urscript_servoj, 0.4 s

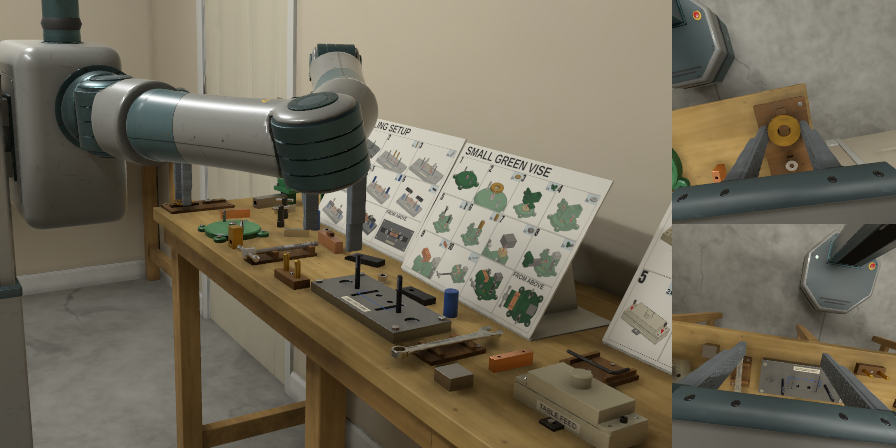R joints 94 77 -78 139 -78 99 -117, 375 -369 189, 0 0 -100, 0 100 0, 128. L joints 77 85 -88 101 -94 79 -166, 467 598 30, 0 0 -100, 6 100 0, 55. Torso joints 707. Base. Camera -248 -1452 535, 49 83 -26, 87 -50 2
servoj([1.6345, 1.3496, -1.3640, 2.4333, -1.3557, 1.7343, -2.0392]) # right
rq_move(0) # right
servoj([1.3378, 1.4787, -1.5414, 1.7703, -1.6320, 1.3755, -2.9021]) # left
rq_move(145) # left
set_torso([0.707])
set_base([0.000, 0.000, 0.0000])

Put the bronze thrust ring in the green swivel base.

servoj([1.6344, 1.3507, -1.3639, 2.4339, -1.3557, 1.7340, -2.0398]) # right
servoj([1.3763, 1.4861, -1.5042, 1.7960, -1.6146, 1.4502, -2.8870]) # left
rq_move(165) # left
set_base([0.000, 0.000, 0.0004])
